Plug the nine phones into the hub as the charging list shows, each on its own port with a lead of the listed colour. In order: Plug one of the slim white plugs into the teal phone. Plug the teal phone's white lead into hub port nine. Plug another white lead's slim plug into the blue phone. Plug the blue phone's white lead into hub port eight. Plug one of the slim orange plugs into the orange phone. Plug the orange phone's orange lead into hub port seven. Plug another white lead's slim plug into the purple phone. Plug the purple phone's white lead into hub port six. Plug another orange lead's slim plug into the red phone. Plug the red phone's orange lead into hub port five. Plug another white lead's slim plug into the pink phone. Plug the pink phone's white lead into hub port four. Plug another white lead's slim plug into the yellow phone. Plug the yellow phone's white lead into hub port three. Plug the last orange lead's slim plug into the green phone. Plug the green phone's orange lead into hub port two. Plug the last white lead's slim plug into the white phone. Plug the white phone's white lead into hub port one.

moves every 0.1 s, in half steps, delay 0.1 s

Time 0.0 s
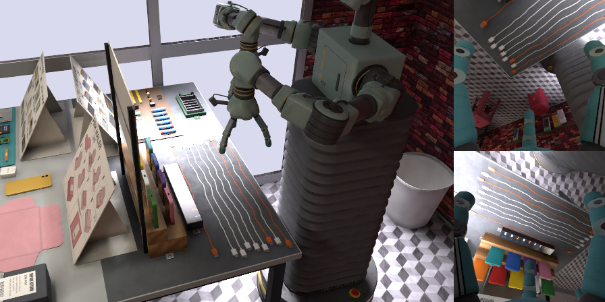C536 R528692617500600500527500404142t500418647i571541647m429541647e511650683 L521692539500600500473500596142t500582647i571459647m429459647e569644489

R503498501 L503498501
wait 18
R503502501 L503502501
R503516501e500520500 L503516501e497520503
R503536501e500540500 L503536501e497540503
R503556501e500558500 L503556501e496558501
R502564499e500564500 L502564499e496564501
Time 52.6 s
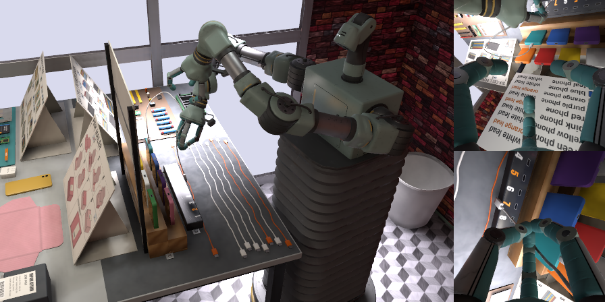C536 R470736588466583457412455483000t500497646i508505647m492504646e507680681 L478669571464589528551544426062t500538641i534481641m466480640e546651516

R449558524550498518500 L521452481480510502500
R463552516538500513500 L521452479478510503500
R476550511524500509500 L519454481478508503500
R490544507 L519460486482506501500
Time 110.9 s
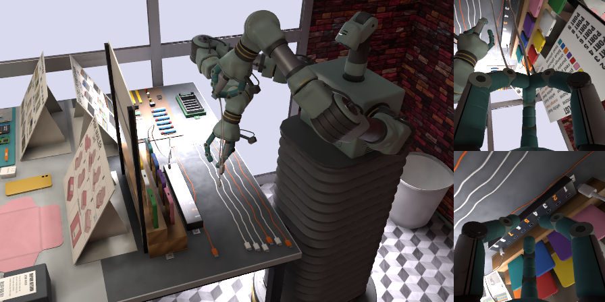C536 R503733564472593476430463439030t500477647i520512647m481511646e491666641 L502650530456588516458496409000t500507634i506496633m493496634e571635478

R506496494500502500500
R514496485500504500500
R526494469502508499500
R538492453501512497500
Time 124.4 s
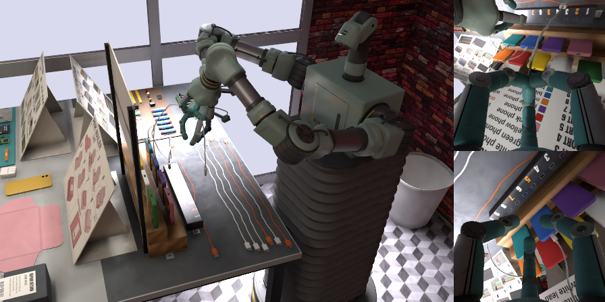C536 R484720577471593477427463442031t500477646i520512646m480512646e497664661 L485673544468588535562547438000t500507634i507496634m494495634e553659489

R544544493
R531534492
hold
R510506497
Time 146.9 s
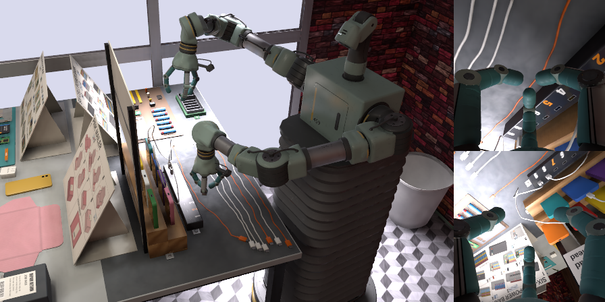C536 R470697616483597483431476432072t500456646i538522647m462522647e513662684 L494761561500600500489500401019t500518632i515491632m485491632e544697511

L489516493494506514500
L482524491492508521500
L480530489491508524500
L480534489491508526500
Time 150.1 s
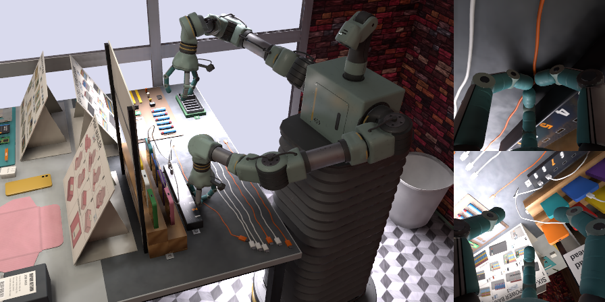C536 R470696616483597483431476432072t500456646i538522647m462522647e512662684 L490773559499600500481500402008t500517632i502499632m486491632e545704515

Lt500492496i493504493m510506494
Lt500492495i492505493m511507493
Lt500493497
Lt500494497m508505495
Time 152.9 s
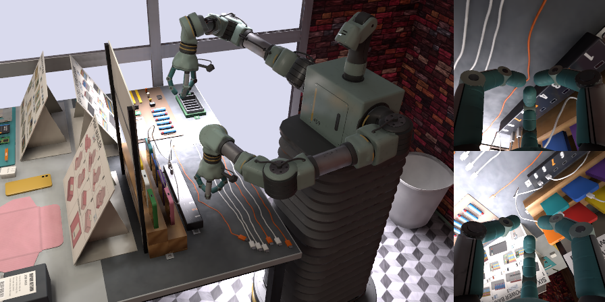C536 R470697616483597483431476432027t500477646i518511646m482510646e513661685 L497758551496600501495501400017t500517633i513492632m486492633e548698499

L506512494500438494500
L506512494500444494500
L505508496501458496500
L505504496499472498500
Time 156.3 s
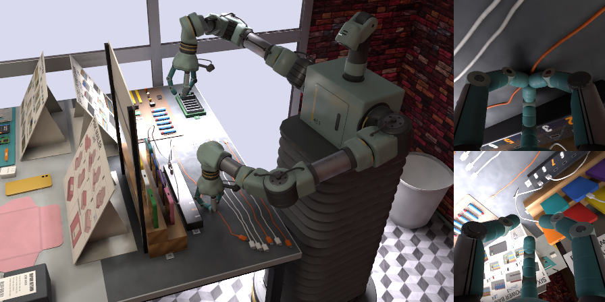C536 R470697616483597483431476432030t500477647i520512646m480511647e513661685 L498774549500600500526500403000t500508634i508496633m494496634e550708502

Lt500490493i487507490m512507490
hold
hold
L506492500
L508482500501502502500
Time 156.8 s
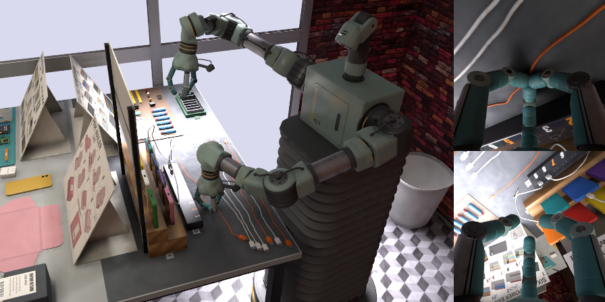C536 R470697616483597483431476432030t500477647i520512646m480511647e513661685 L498774549500600500526500403000t500507633i508496633m494497633e550708502

L514466491501506504500
L521448479502514506500
L527434460500524508500
L535420443502534512500
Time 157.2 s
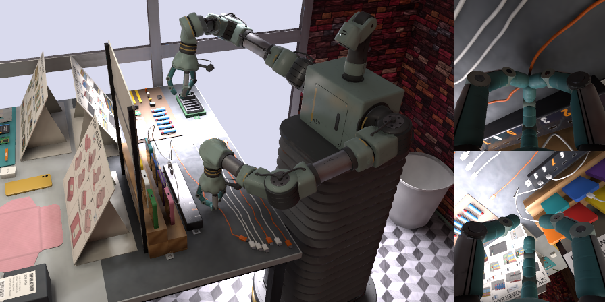C536 R470697616483597483431476432030t500477647i520512646m480511647e513661685 L500767547497600500520501402000t500507633i508496633m494497633e551705496

L542404424501542516500
L547392414501550518500
L551384407502554520500
L549380409502554520500
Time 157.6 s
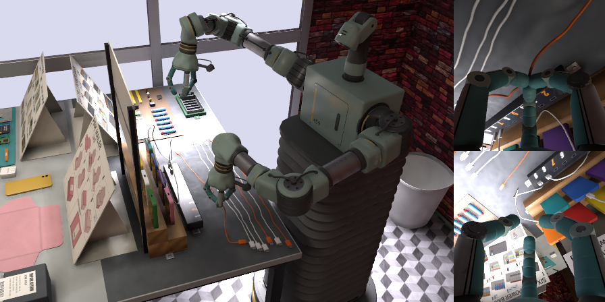C536 R470697616483597483431476432030t500477647i520512647m480511647e513661685 L506752534488599503495502400000t500507633i508496633m494497633e558695478

L545378421501546518500
L536378439501536516500
L526374456502524512500
L518372471501514510500
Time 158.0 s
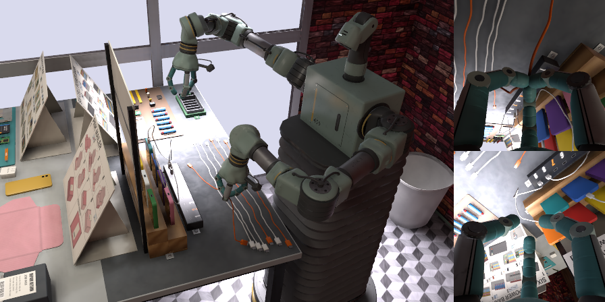C536 R470697616483597483431476432030t500477647i520512646m480511647e513661685 L512733523479598507473502404000t500507633i508496633m494497633e568683465

L513368481500508508500
L510366486502506508500
L511364488502504508500
L509364489502504508500
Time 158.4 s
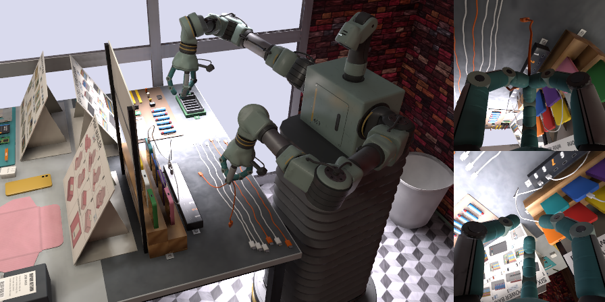C536 R470697616483597483431476432030t500477647i520512646m480511647e513661685 L513715521475597509469501405000t500507633i508496633m494497633e570673462

R504496499 L508366493502504508500
L508370498502504508500
L504384507502504508500
L499396517500504508500
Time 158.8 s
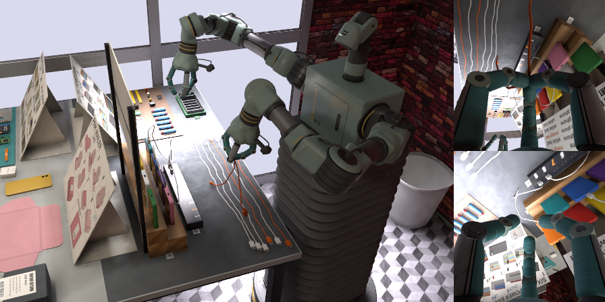C536 R470697616483597483431476432030t500477647i520512646m480511647e513661685 L514692520471595511467501406000t500507633i508496633m494497633e574657463

L494408529500504508500
L490414536500504508500e482454537
L490418541500504508500
L487418540500504508500
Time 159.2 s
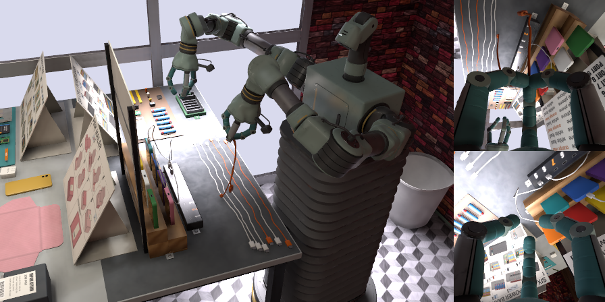C536 R470697616483597483431476432030t500477647i520512646m480511647e513661685 L512678525467594512465499406000t500507633i508496633m494497633e572649468

R508498491 L487414533501504510500
R515500481 L485408526501506510500
R528506462499502503500 L483402514503506510500
R543512443 L483396505503506510500
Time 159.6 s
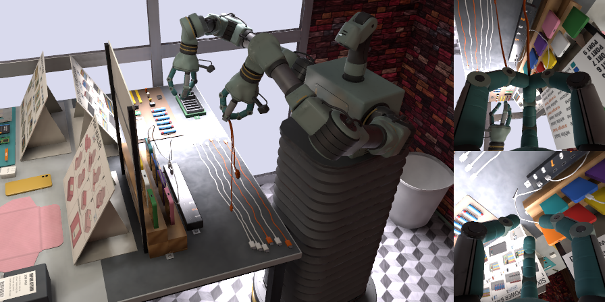C536 R471697614483597483431476432030t500477647i520512646m480511647e512661684 L509664530463592513462498408000t500507633i508496633m494497633e571640474

R558518417497502505500 L482394497502506512500
R573522396495502506500 L481392493502506512500
R584528380494504506500 L482398491501504510500
R590532372494504506500 L484408490501504510500
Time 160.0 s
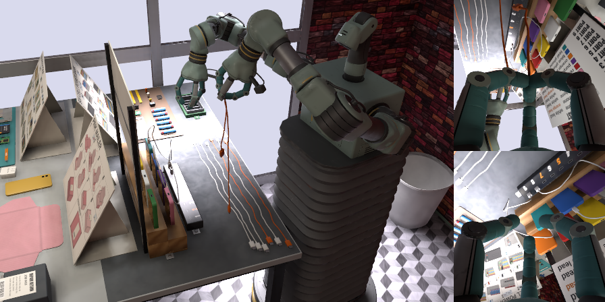C536 R481701599480596482430473434030t500477647i520512647m480511647e508658677 L505647530459590515459497409000t500507633i508496633m494497633e573631480

R593536367494504506500 L487428493
R593542369494504506500 L492448496
R584554380493504504500 L497468497501502504500
R574568393493502504500
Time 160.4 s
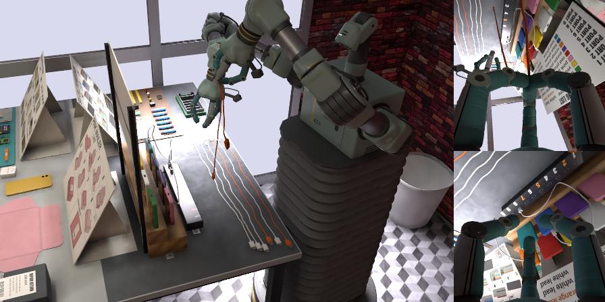C536 R495708579476595480430468436030t500477647i520512647m480511647e500652660 L503638529457589516458496409000t500507633i508496633m494497633e574626484

R558586415493502504500
R544596434493502504500
R531596453495502504500
R523588466495502504500
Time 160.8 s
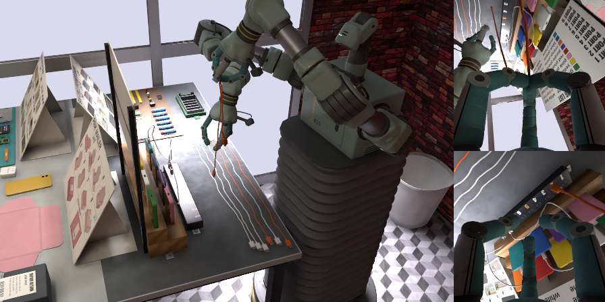C536 R501720567473594477430465438030t500477647i520512647m480511647e495655648 L503637529456588517458496410000t500507633i508496633m494497633e574625484

R514570477
R510550486
R506528492499500503500
R505512496
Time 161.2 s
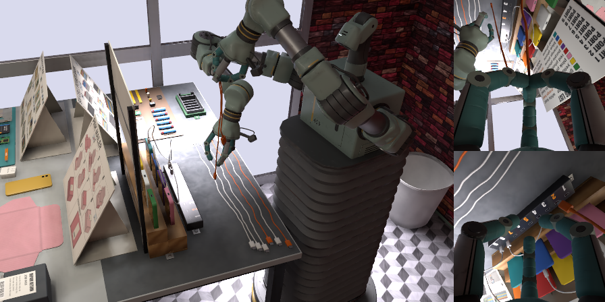C536 R503732564472593476429463439030t500477647i520512647m480511647e491663640 L502637529456588517458496409000t500507633i508496633m494497633e574625484

hold
hold
hold
hold
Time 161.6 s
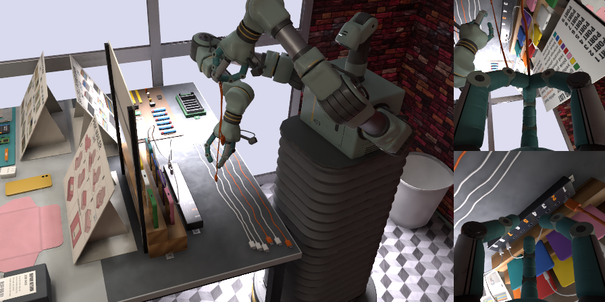C536 R503733563471593476430463439030t500477647i520512647m480511647e491663639 L503637529456588517458496409000t500507633i508496633m494497633e574625484

hold
hold
hold
hold
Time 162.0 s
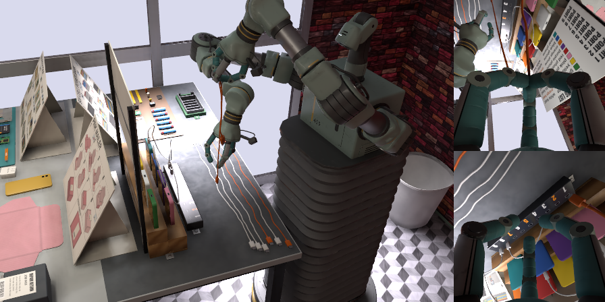C536 R503733563472593476430463439030t500477647i520512647m480511647e491663639 L503637529456588517458496409000t500507633i508496633m494497633e574625484

hold
hold
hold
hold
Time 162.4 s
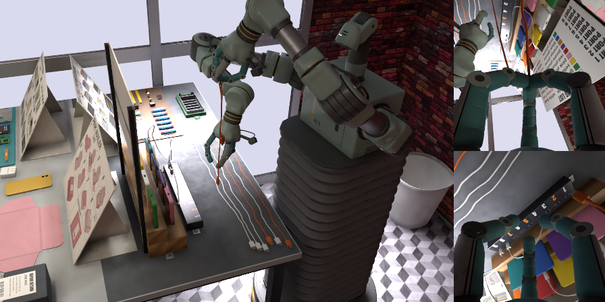C536 R503733563472593476430463439030t500477647i520512647m480511647e491663639 L503637529456588517458496409000t500507633i508496633m494497633e574625484

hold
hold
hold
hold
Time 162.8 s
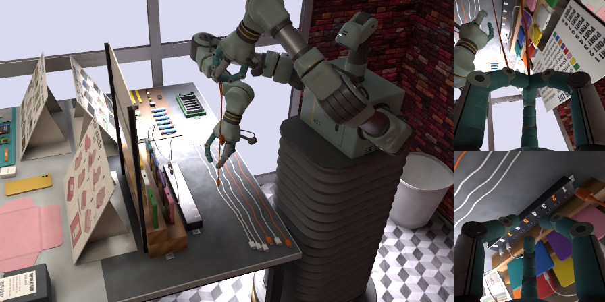C536 R503733563471593476430463439030t500477647i520512647m480511647e491663640 L503637529456588517458496409000t500507633i508496633m494497633e574625484

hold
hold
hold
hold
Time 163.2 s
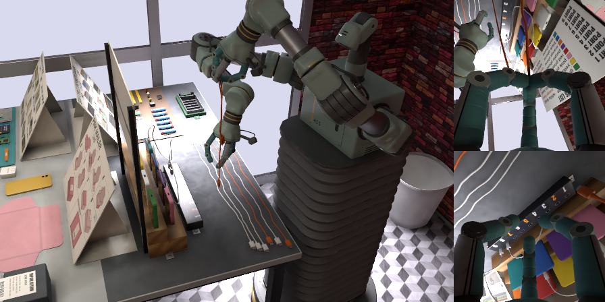C536 R503733563471593476430463439030t500477647i520512647m480511647e491663640 L503637529456588517458496409000t500507633i508496633m494497633e574625484

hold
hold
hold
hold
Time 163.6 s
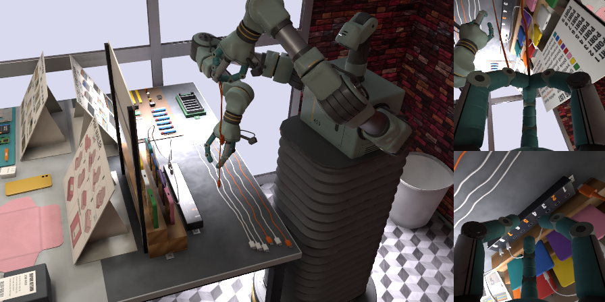C536 R503733563471593476430463439030t500477647i520512647m480511647e491663640 L503637529456588517458496409000t500507633i508496633m494497633e574625484

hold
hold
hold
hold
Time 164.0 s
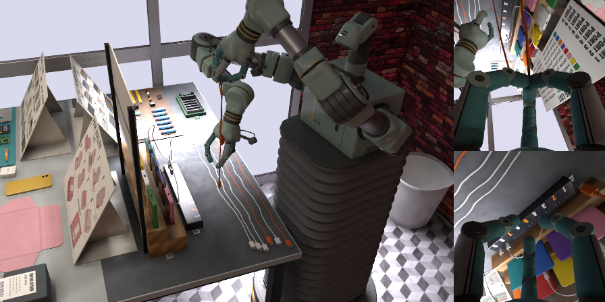C536 R503733563472593476430463439030t500477647i520512647m480511647e491663640 L503637529456588517458496409000t500507633i508496633m494497633e574625484

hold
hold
R508496493500502500500
R514496483499506498500
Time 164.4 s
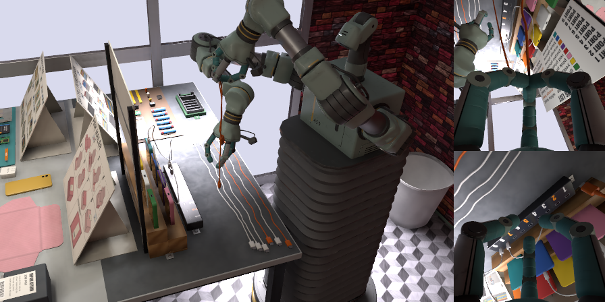C536 R504733563472593476430463440030t500477647i520512647m480511647e491663639 L503637529456588517458496409000t500507633i508496633m494497633e574625484

R525494465501510497500
R535494445503516497500
R549492422503522497500
R555490406503528497500
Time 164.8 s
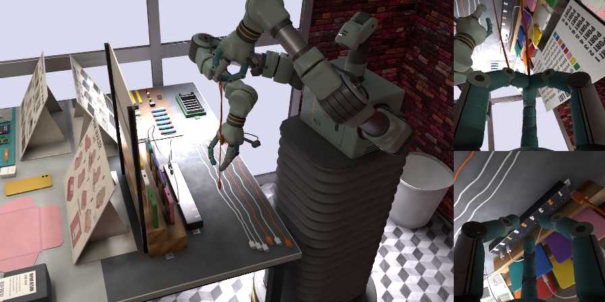C536 R508732556471593479425465445030t500477647i520512647m480511647e491659627 L502637529456588517458496409000t500507633i508496633m494497633e574625484

R540492406499526503500
R515496414495522510500
R488500435489514520500
R469502453488506523500
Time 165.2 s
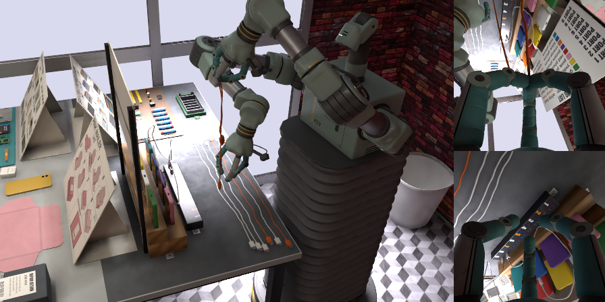C536 R511732542465592482420461455030t500477647i520512647m480511647e494654607 L503637528456588517458496409000t500507633i508496633m494497633e574625484

R464502471488502523500
R471500482491500518500
R482500491
hold
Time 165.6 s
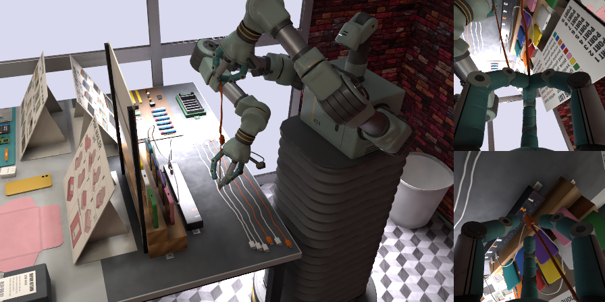C536 R506732538456587477424451458030t500477647i520512647m480511647e494656604 L503637529456588517458496409000t500507633i508496633m494497633e575625484

hold
hold
hold
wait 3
R503498501
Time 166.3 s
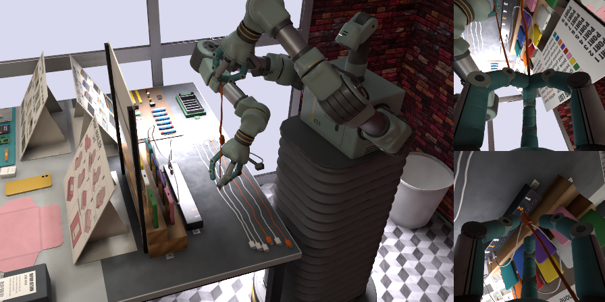C536 R505732538455586477424450459030t500477647i520512647m480511647e494656605 L503637529456588517458496409000t500507633i508496633m494497633e575625484

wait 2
R501498497
R501498496t500505500i497498500m504498500
Ri496498500m505497500
R501498497t500505500i496498500
Rt500505500i496498500m505497500
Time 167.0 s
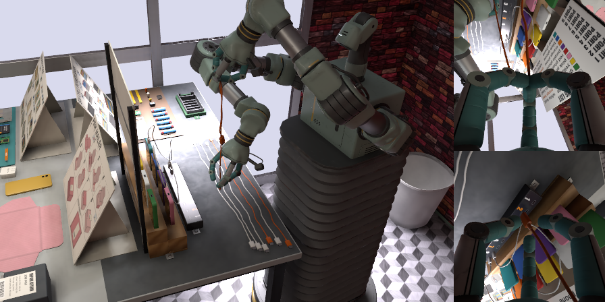C536 R505732537455586477424450459025t500480647i518510647m483510647e494656604 L503637529456588517458496409000t500507633i508496633m494497633e574625484

Rt500505500i496497500m505497500
Rt500505500i496497500m505497500
Rt500505500i496497500m505497500
Rt500505500i495498500m505497500
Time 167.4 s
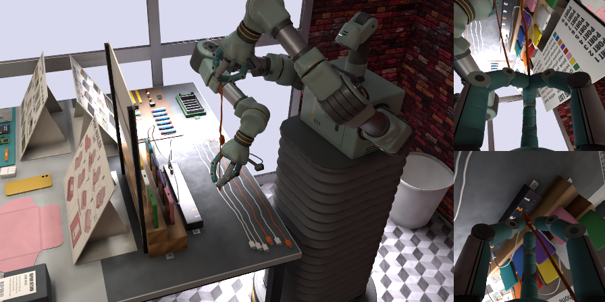C536 R505732537455586477424450459013t500486647i514508647m488507647e494656604 L503637529456588517458496409000t500507633i508496633m494497633e574625484

Rt500505500i495498500m505497500
Rt500506500i495497500m506497500
Rt500502499i497497498m504498498
Rt500506497i492495496m508495495
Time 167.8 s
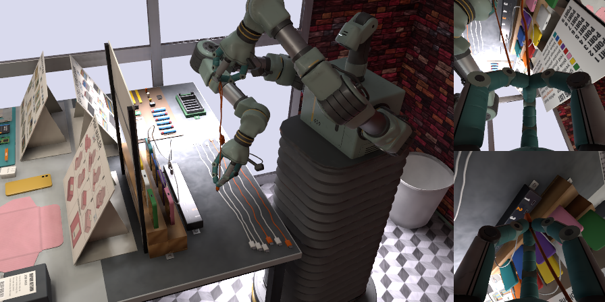C536 R505732537455586477424450459003t500492648i510506648m493504648e494656604 L503637529456588517458496409000t500507633i508496633m494497633e574625484

Rt500507497i491495495m509495495
hold
Rt500505498i493496497m506497497
hold
